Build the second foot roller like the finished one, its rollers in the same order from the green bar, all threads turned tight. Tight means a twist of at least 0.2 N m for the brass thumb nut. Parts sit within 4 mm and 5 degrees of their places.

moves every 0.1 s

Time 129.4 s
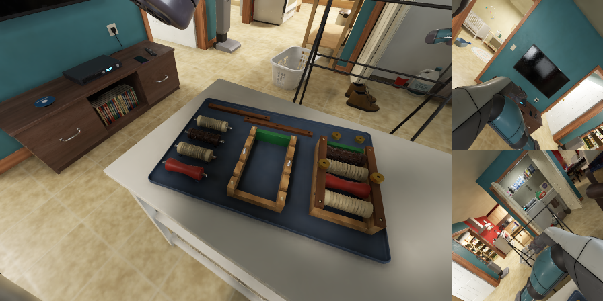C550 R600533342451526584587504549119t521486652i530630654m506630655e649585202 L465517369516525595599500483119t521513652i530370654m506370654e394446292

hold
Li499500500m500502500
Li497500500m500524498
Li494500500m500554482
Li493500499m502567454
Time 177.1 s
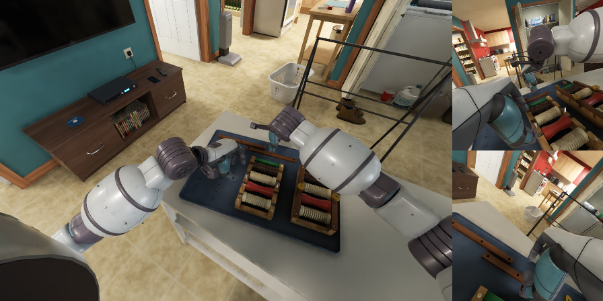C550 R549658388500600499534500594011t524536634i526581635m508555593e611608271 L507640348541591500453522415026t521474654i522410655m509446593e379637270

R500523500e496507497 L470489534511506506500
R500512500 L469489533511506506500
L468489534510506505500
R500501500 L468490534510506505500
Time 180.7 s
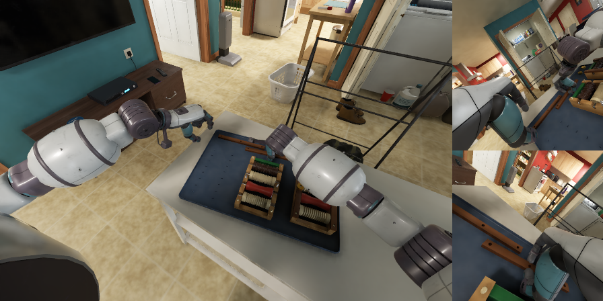C550 R550675388500600499536501593004t524540632i527574635m508554589e607614269 L477631381527593526432537437026t521474654i522410655m509446593e354605283

R500493500m500500496e504495501
R500485500m500500496e506492502
R501476500t501506499m500500496e506491503
R500467501m500500496e507489504
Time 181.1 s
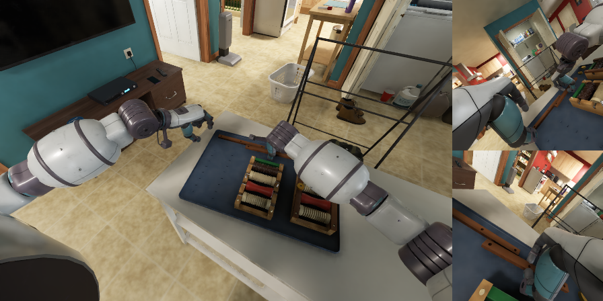C550 R550669388500600500536500593003t524540633i527574635m508554584e609612269 L477631381527593526432537437026t521474654i522410655m509446593e354605283

R500461501e508486506
R500462496500497500500m500500497e511486503
R500466491500491500500e517486497
R499478483500484500500i501494497m500501498e522487489
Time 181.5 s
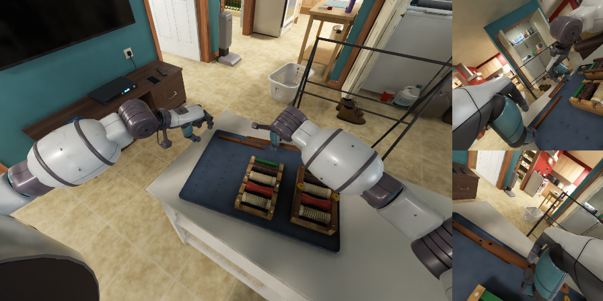C550 R550654386500600500530500595003t524541633i527574636m508554580e614606270 L477631381527593526432537437026t521474654i522410655m509446593e354605283

R499489478500479500500
R499498475499476500500m500502498
R499501474499474501500
R498501474500474501500
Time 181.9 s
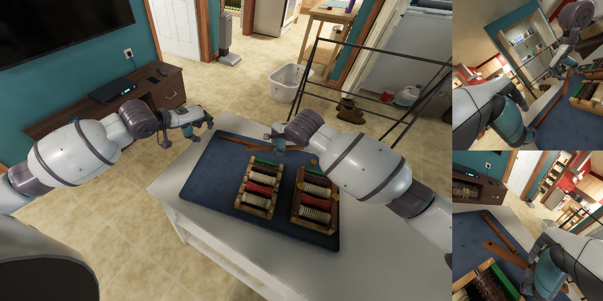C550 R549652377501600500498500600004t524541633i527574636m508556578e624602262 L477631381527593526432537437026t521474654i522410655m509446593e354605283

R499500473500474501500
R499501473499474501500e523484483
R499500474499474501500
R498501474500474501500
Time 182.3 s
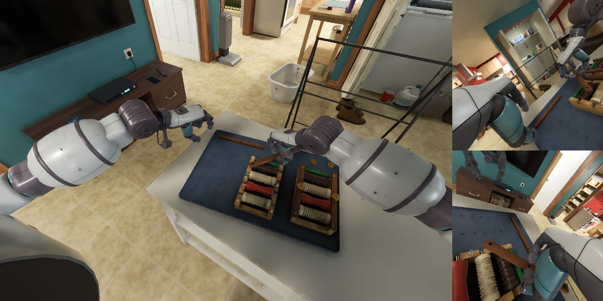C550 R549651366501600500462500592004t524541633i527574636m508556578e633596255 L477631381527593526432537437026t521474654i522410655m509446593e354605283

R498501474500474500500
R499501474499474500500
R498500474499474501500
R499500474499475501500
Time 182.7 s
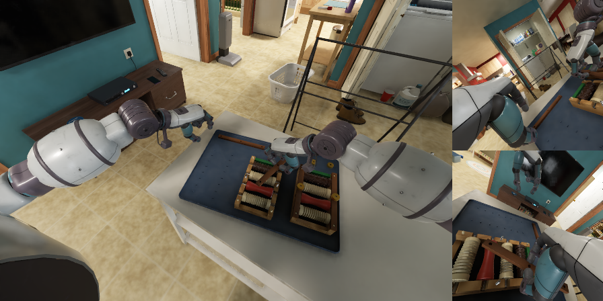C550 R548651355501600501431500572004t524541633i527574636m508556578e639591250 L477631381527593526432537437026t521474654i522410655m509446593e354605283

R498501474499475500500
R499502475499475500500
R498502477499477501500e504494498
R499506483499483501500
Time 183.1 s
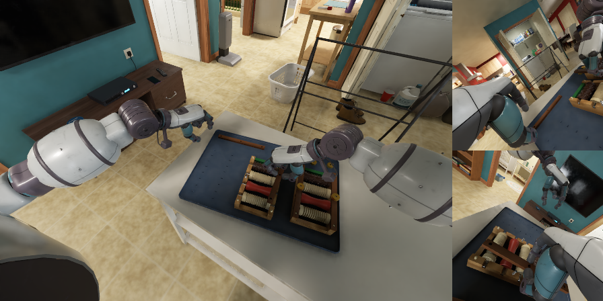C550 R547652345500600501410500545004t524541633i527574636m508556578e641589248 L477631381527593526432537437026t521474654i522410655m509446593e354605283

R500513490499490500500
R500515496499495500500
hold
R500502500
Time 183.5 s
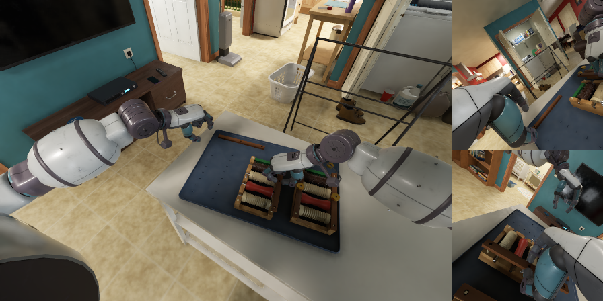C550 R547656342500600501406500535004t524541633i527574636m508556578e641590247 L477631381527593526432537437026t521474654i522410655m509446593e354605283

hold
hold
hold
R500502500500501501500
R500504501500502502500
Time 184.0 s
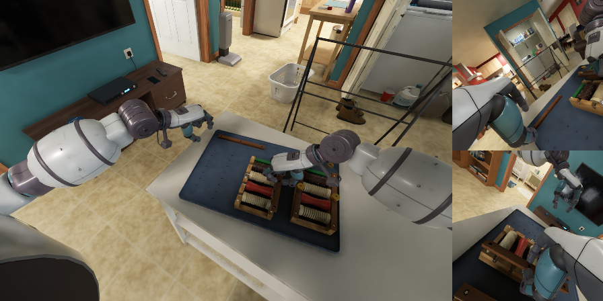C550 R547656342499600500407499536004t524541633i527574636m508556578e641590247 L477631381527593526432537437026t521474654i522410655m509446593e354605283

R500505500500503503500
R501504500
R501502500500501501500
hold
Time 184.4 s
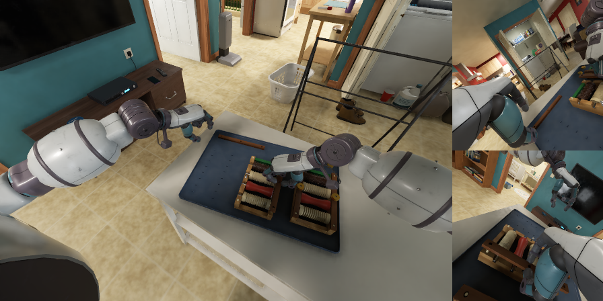C550 R547658342497600500408497539004t524541633i527574636m508556578e641592246 L477631381527593526432537437026t521474654i522410655m509446593e354605283

hold
R499501500
R498502500
R499503500
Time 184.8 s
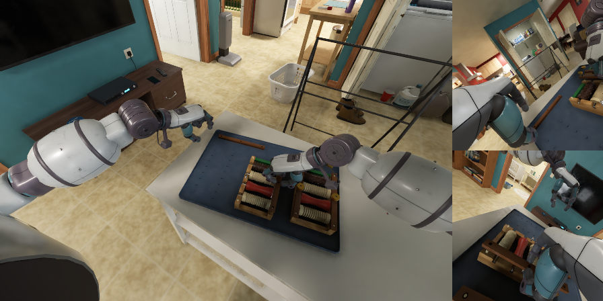C550 R546658342496600500408497539004t524541633i527574636m508556578e641592246 L477631381527593526432537437026t521474654i522410655m509446593e354605283

R500504500
R500505500
R500505499
R500505500
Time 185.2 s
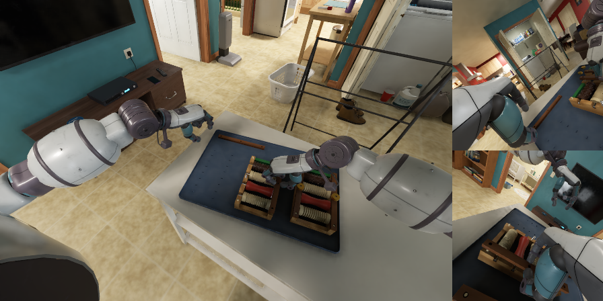C550 R546660342496600500408497539004t524541633i527574636m508556578e640593246 L477631381527593526432537437026t521474654i522410655m509446593e354605283

R500504500
hold
R500501500
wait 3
R501500500
R501501500
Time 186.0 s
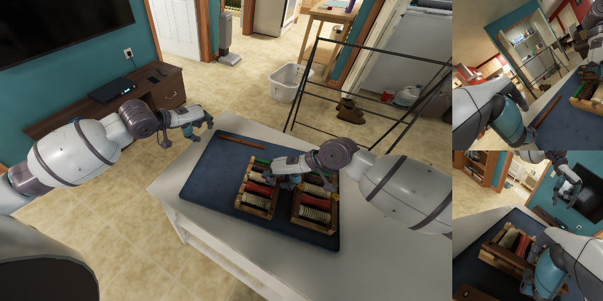C550 R546661342497600500408497539004t524541633i527574636m508556578e640593245 L477631381527593526432537437026t521474654i522410655m509446593e354605283

R501502500
R500503500
R500504500
R500505500500500499500
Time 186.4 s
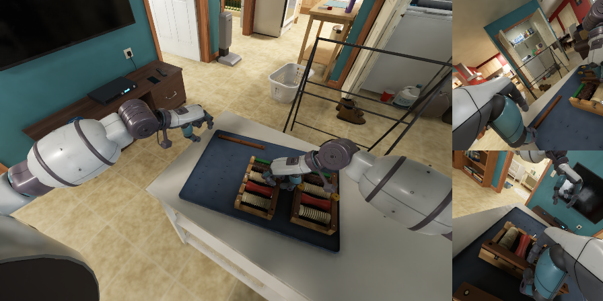C550 R547662342496600500408497539004t524541633i527574636m508556578e640594245 L477631381527593526432537437026t521474654i522410655m509446593e354605283

R500504500
hold
hold
hold
Rt500502499i500497499
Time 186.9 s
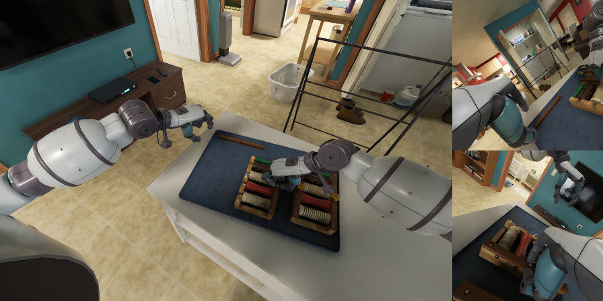C550 R547663342497600500408497539004t524541633i527574636m508556578e640594245 L477631381527593526432537437026t521474654i522410655m509446593e354605283

Rt500499500i500499500
Ri500501500
hold
R500501500t500499500i500501500
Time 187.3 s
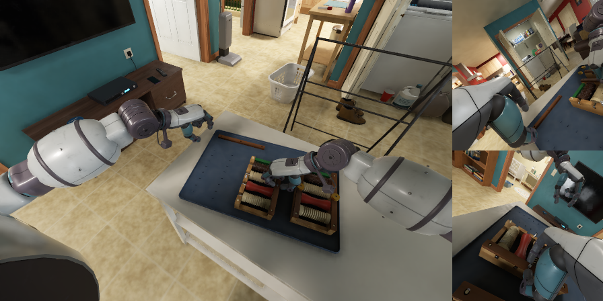C550 R547663342497600500408497539006t524539634i527575636m508556578e640594245 L477631381527593526432537437026t521474654i522410655m509446593e354605283

Ri500502500
Rt500494500i499506499m500500501
Rt500493500i499508499m500499506
Rt500495500i499506500m500498509
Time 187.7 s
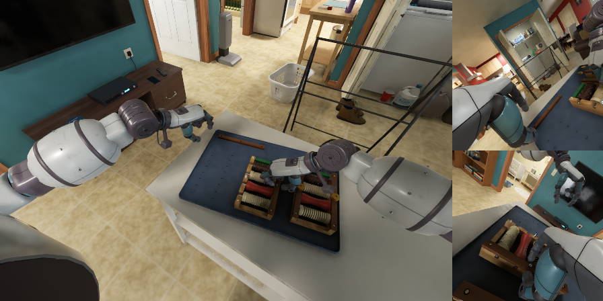C550 R547664342497600500408497539015t524533634i526582635m508555581e640594245 L477631381527593526432537437026t521474654i522410655m509446593e354605283

Rt500499500m500498509
R500493500m500499508
R500482500m500500506
R498472507i500499500e503487508
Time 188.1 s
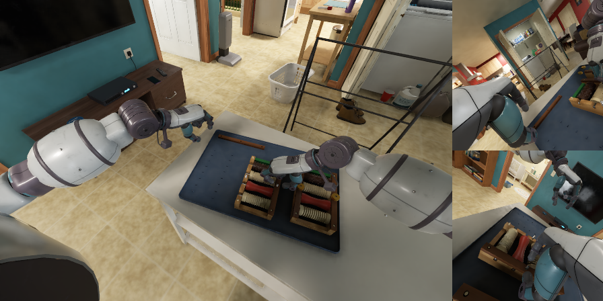C550 R547659342497600500408497539015t524533634i526583636m508554591e640593245 L477631381527593526432537437026t521474654i522410655m509446593e354605283

R493469518501500500500e498486518
R487475531502500499500
R482487543503499498500m500500501
R479497551504499498500
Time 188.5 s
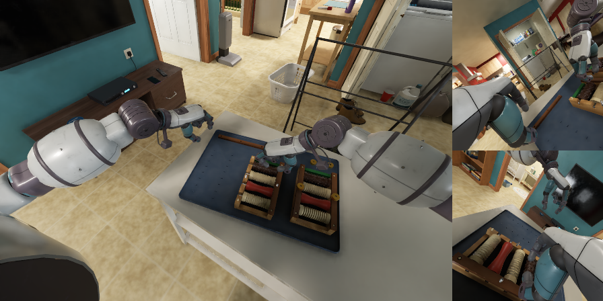C550 R541651356499600504407498538014t524534634i526582636m508554593e636589256 L477631381526593526432537437026t521474654i522410655m509446593e354605284

R478501553504499498500
R479501552504500497500
R479500552505500497500e467497539
R479500552505500497500e465495538
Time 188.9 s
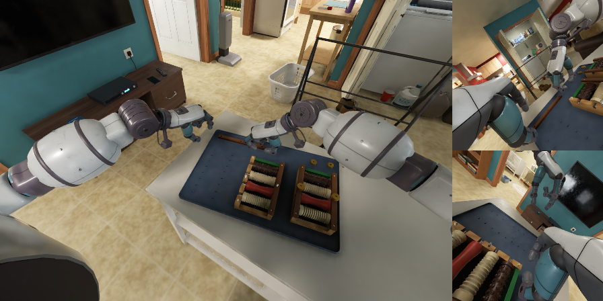C550 R532651378502600508407499537014t524534634i526582636m508554593e622590273 L477631381526593526432537436026t521474654i522410655m509446593e354605283

R479500553505499498500e463496537
R478501552505499498500e460497535
R479502552505500497500e458497534
R480503551505500497500e457496531
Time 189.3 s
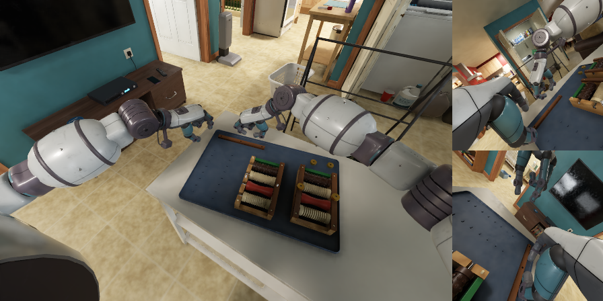C550 R524651400505599514407500536014t524534634i526582636m508554593e606588289 L477631381526593526432537437026t521474654i522410655m509446593e354605283

R481511546505500498500e456499527
R485520535504500498500
R492528520
R498533507502500499500
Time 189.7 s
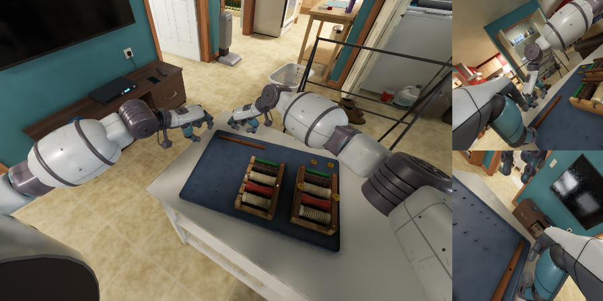C550 R519660413507598517407501536014t524534634i526582636m508554593e590589298 L477631381526593526432537436026t521474654i522410655m509446593e354605283

R501529502
R501517500
R500508500
hold
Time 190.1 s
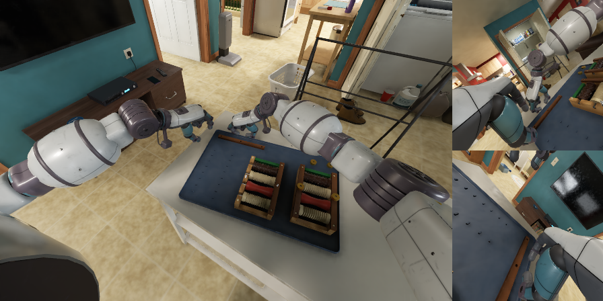C550 R519667413507598518407500536014t524534634i526582636m508554593e586594297 L477631381526593526432537437026t521474654i522410655m509446593e354605283

hold
hold
R500506499i500499499 L493500498498497502500
R500511499501500500500t500503499i500497499m500500498 L484500496496494503500
